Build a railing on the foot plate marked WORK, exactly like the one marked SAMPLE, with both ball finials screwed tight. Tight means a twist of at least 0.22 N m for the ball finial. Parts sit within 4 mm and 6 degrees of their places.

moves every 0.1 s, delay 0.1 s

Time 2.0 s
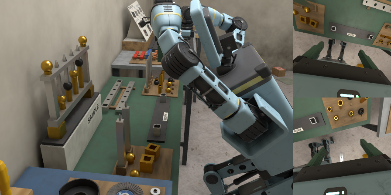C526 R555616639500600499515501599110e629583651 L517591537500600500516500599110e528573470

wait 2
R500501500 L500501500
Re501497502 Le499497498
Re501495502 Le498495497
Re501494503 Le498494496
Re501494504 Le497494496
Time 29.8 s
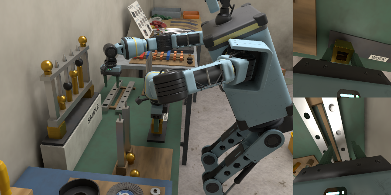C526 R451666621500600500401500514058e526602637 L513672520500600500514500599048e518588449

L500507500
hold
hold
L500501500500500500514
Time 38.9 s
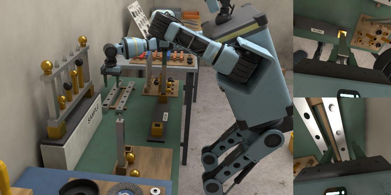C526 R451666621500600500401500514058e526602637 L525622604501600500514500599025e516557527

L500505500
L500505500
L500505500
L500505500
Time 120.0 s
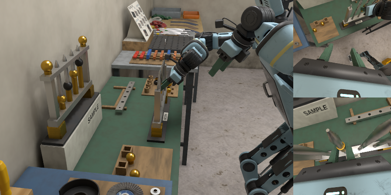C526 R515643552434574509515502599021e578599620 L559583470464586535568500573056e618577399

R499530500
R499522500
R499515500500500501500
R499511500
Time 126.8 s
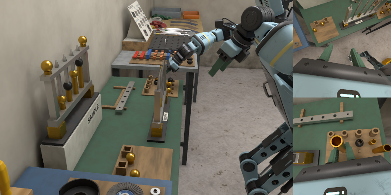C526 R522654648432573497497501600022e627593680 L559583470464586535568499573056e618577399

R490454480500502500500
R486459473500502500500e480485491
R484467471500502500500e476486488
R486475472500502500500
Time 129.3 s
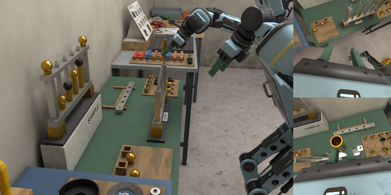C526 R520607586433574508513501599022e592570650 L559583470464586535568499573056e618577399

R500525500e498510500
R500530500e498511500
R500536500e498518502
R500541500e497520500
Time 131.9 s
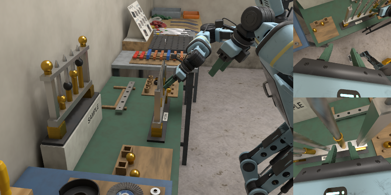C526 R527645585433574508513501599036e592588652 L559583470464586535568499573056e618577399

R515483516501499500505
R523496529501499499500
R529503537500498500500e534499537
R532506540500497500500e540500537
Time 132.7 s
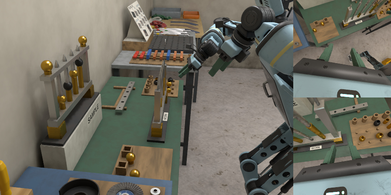C526 R550642613432573505508501600041e624587679 L559583470464586535569499573056e618577399

R511508549500497500500
R504507550500497500500
R498507551500498499500
R493507550500498500500
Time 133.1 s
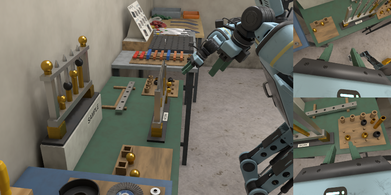C526 R553645634432574502504501600041e646588686 L559583470464586535569499573056e618577400

R489507549500497500504
R486507549
R482506548501498500497
R480506547501497500500e497497500
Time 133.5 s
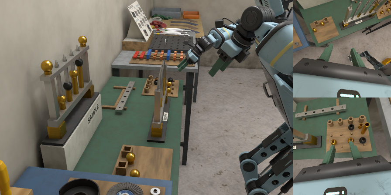C526 R548648656432573500501500600045e654589687 L559583470464586535568499573056e618577400

R479506545500497500500e490497499
R478505544500498500500e487496499
R481505536e485500498
R486502525500499500500e487501498
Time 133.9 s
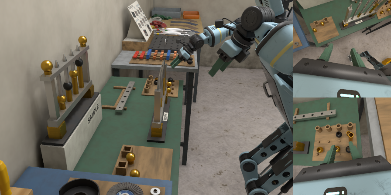C526 R539651676432573498497500600042e648588687 L559583470464586535568499573056e618577399

R493502514
R497500506
hold
hold
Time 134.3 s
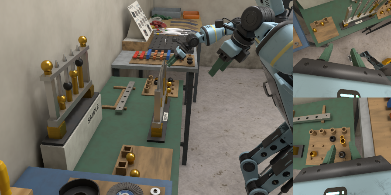C526 R536651681432573497496500600042e647588686 L559583470464586535568499573056e619577399

R497506500
R493513500
R489519499
R487522500
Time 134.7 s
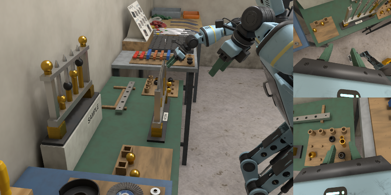C526 R534655681432573498497500600042e643589686 L559583470464586535568499573056e619577399

R486523500
R487522500
R489518499e482503495
R492514500
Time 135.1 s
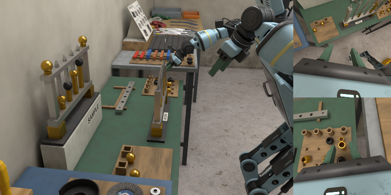C526 R528665681432573497497500600042e634592683 L559583470464586535568500573056e618577399

R495506501
hold
hold
R500500500500500500460
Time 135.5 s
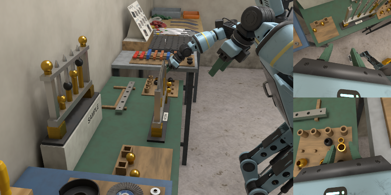C526 R526667681432573498497500600042e632592683 L559583470464586535568499573056e618577399

R500500500500500500460
R500500500500500500460
hold
hold
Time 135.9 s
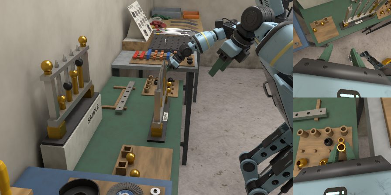C526 R526667681432573498497500600022e632592683 L559583470464586535568499573056e618577399

hold
R500499500
R500491500
R501482499
R503472496
R505467489500501500500
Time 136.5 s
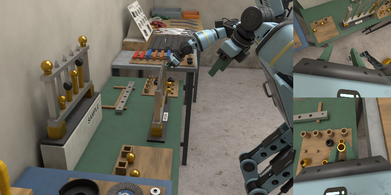C526 R527660681432573498497500600022e635590684 L559583470464586535568499573056e618577399

R511468476
R517474463500502500500
R520477457500502501500
R520478455500502501500
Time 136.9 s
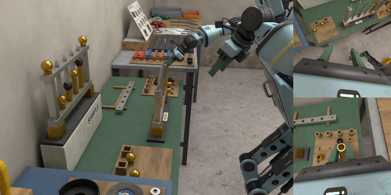C526 R533648666432573499499500600022e643587686 L559583470464586535568499573056e618577399

R520479455500502500500
R520478455e503493501
R518478455500501500500
R515478454500502500500
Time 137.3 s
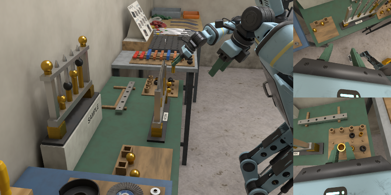C526 R543637644432573502502500600022e644585686 L559583470464586535568499573056e618577399

R510477453499502499500
R506476452499502499500
R501476452500502500500e463485488
R496475452e457481482
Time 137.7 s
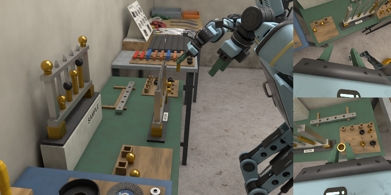C526 R545628626432573503505500600022e632581683 L559583470464586535568500573056e618577399

R492475453500502500500e455481479
R489475454e454482474
R485475455500502500500e455481468
R482475456500502500500e458479465
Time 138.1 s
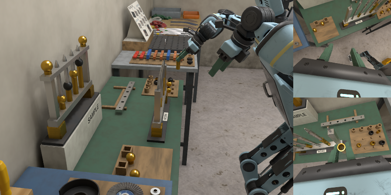C526 R540617605433574505508500600022e612572671 L559583470464586535568500573056e618577399

R480476457500502500500e462480463
R477475457e466481461
R475476458500501500500
R474477460500502500500
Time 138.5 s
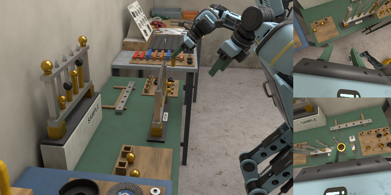C526 R530607587433574507510500599022e597564654 L559583470464587535568500573056e618577400

R474477461
R475479463500501501500
R481484472500501501500e487490468
R488489482e493491478
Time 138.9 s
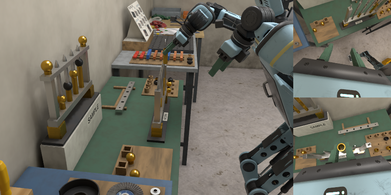C526 R519598571433574509513500599022e588560637 L559583470464586535568499573056e618577399

R494494492
R498498498499500500500
hold
hold
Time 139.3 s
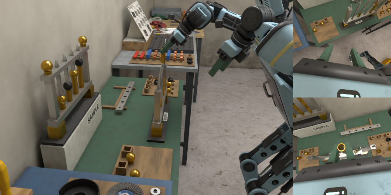C526 R518597569433574508513501599022e587559634 L559583470464586535568499573056e618577399

R500506500500500502500
R500513500501500503500
R500517501
R500520501
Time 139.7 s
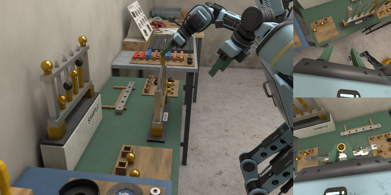C526 R518601569431572509513500599022e586561635 L559583470464586535568499573056e618577399

R500525500
R500530500
R500536500e496517502
R500541500e496518500
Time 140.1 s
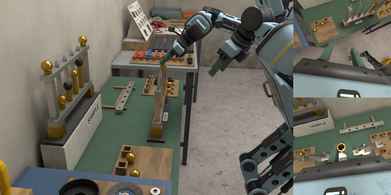C526 R518615569432572509513500599022e585568636 L559583470464586535568499573056e618577399

R501543500e495520498
R501543500e496522500
R501543501e496523499
R500541500e497522499
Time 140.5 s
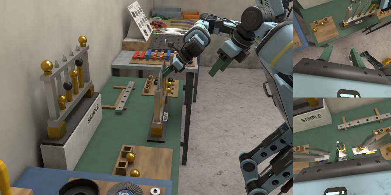C526 R518634569432572509513500599022e583577635 L559583470464586535568499573056e618577399

R500535500e497520497
R500527500e498515497
R501520500e499512499
R501513500e499508498
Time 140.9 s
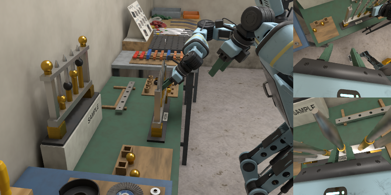C526 R519646569432572509513500599022e582585634 L559583470464586535568499573056e618577399

R501507500e500504500
R500502500e500501500
hold
hold
R500501500500500500514
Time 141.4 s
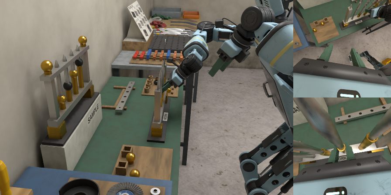C526 R519648569432572509513500599022e582586634 L559583470464586535568499573056e618577399

hold
hold
hold
R501498500
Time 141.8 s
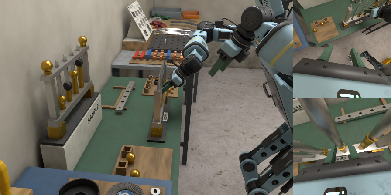C526 R519648569432572509513500599036e582586634 L559583470464586535568499573056e618577399

R506494499
R512487499
R517478498
R519472499500500500504e503482504
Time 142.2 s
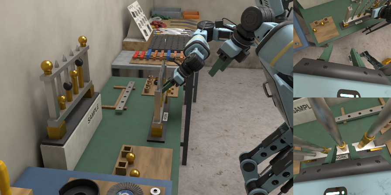C526 R522644569432572509513500599036e582583636 L559583470464586535568499573056e618577399

R516474504e505481508
R513481511e508486515
R518495524e513496526
R524507535500501500504e518502534
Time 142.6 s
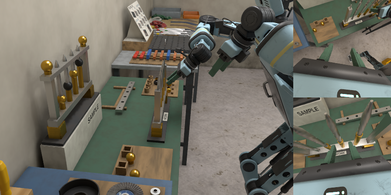C526 R529634572431572509513500599040e586577643 L559583470464586535568499573056e618577399

R528513541e523506539
R529514542500500500503e527506539
R528515543e532508541
R524515545e536509539
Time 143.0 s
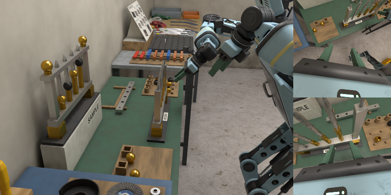C526 R542640590431572509513501599047e598580660 L559583470464586535569499573056e618577399

R516515548e540509537
R509515549500500499504e543507535
R502516550e543506530
R495515551e540507523
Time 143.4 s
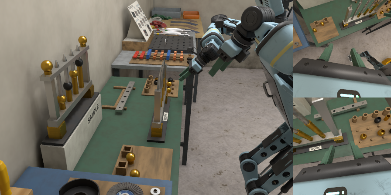C526 R548647611432573509513501599051e617584675 L559583470464586535569499573056e618577399

R489514550e535505518
R486514549500501499500
R482513548
R479513548500500500505
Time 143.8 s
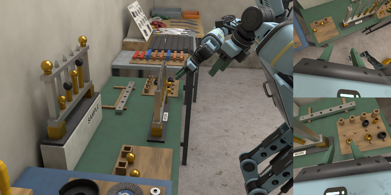C526 R542653635432573509514500599051e630586682 L559583470464586535568499573056e618577399

R477513547500500500500
R476512545e500499500
R475511543500500500497e495497498
R475510540
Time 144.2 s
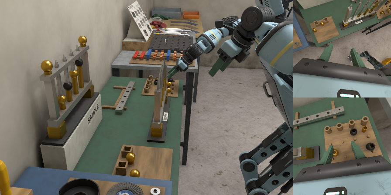C526 R532659653432573509514500599055e631586682 L559583470464586535568499573056e618577399

R481508531
R489506520
R494502509
hold
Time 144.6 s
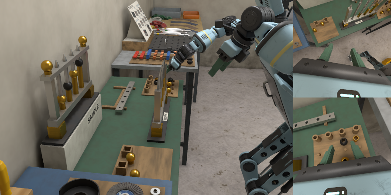C526 R525662665432573509514501599053e628586681 L559583470464586535568499573056e618577399

hold
hold
R497505501500500499500
R492512501
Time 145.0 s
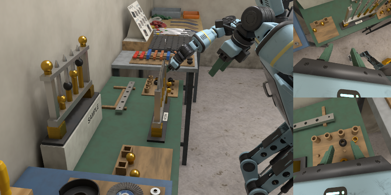C526 R524662666432573509514501599053e627586681 L559583470464586535568499573056e618577399

R488518501500500499500
R486522501
R486523501
R488522501e482508490
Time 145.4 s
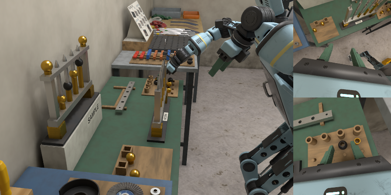C526 R519672666433574509514501599053e620591677 L559583470464586535568499573056e618577399

R490518502e485506491
R492513502e489507493
R496507501e496505497
hold
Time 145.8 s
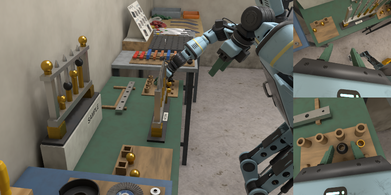C526 R515678667433574509514500599053e615593674 L559583470464586535568499573056e618577399

R500500500
R500500500500500500460
R500500500500500499460
R500500500500500499460
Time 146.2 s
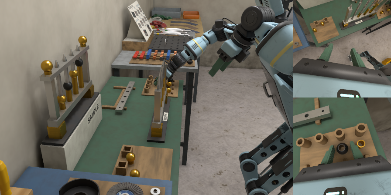C526 R516678667433574509514500599035e615593674 L559583470464586535568499573056e618577399

R500500500500500500465
R500499500
R500491500
R500482499
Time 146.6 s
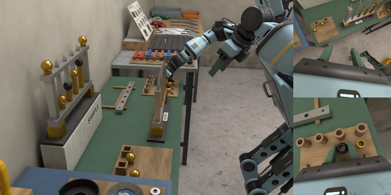C526 R515676666433574509514500599034e615592674 L559583470464586535568499573056e618577399

R503473496
R506467490
R512468477
R518473464e511488506
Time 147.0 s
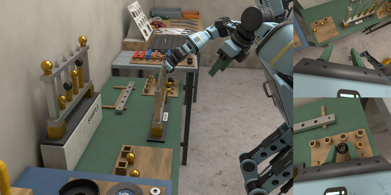C526 R518663661433574509514500599034e620586677 L559583470464586535569499573056e618577399

R521475458e510489505
R522476457e505492502
R522477456e501492500
R522477456e499493499
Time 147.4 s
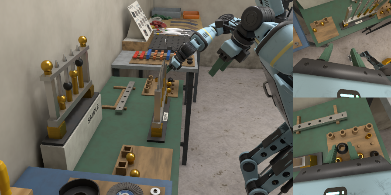C526 R528652642433574509514500599034e623582679 L559583470464586535568499573056e618577399

R521477456e495492497
R519476456e489489493
R516477455500500500500e484488491
R513475454e479486487
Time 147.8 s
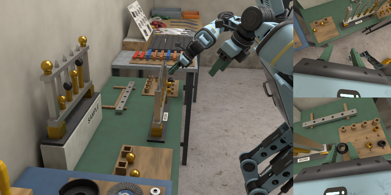C526 R536642623433574509514501599034e619578676 L559583470464586535569500573056e619577399

R509475454e473485481
R504472454e471482476
R500474453e469481472
R496473453e469482468
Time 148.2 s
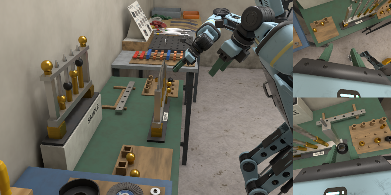C526 R539630603434574509514500599034e606570666 L559583470464586535568500573056e618577399

R491473455e471481465
R487473456e474481464
R482473457e476483462
R479473458e478485460
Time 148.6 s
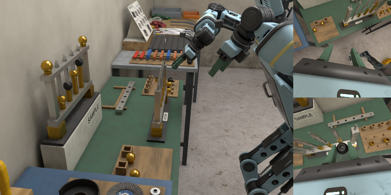C526 R533618583434575509514500599034e594562650 L559583470464586535568500573056e618577399

R477474459e481487460
R476474459e483489459
R476474460e486490460
R476475461e488491458
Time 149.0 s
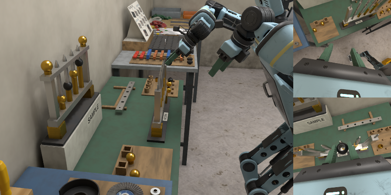C526 R522607565434575509514500599034e587557632 L559583470464586535568500573056e618577399

R479484465e490496462
R482493471
R489505483
R495513493
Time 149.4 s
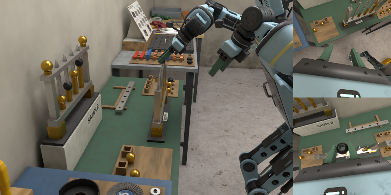C526 R515604553434575509514500599034e583557618 L559583470464586535568499573056e618577399

R498510499
R500504500
hold
hold
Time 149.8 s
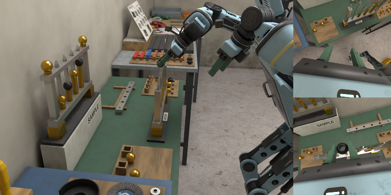C526 R514607552434574509514501599034e582559618 L559583470464586535568499573056e618577399

R502506500
R503512500
R503516500
R501518500
